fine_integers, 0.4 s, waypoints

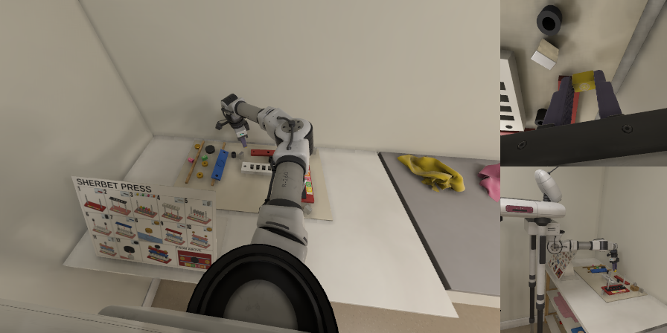R 892 121 871, 9 -19 -98, 91 42 1, 26. Base. Head 7 50. Camera 246 10 1462, 64 8 -77, 12 -99 0
89155,12059,87093,15922,24896,-1597,2596,0,0,0,1216,8713

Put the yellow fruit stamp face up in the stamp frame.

83197,4149,88990,22621,19632,-2378,0,-15,15,1,1214,8711
